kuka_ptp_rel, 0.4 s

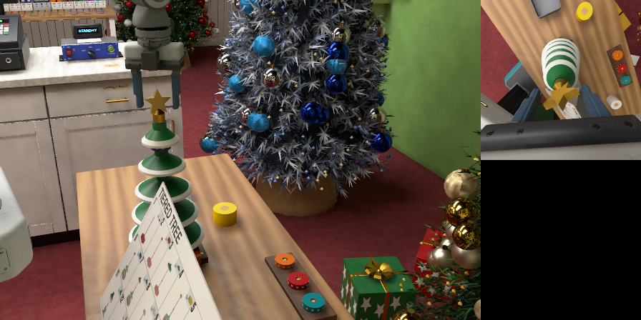R joints -2 8 119 0 52 130, 471 14 1113, 0 0 -100, 79 -62 0, 66. Torso joints 572. Camera 83 -911 1429, 49 77 -41, 84 -54 0

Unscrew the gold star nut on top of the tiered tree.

PTP_REL {A1 0.04, A2 0.09, A3 -0.02, A4 0.09, A5 0.02, A6 30.20}
GRIP(45.5)
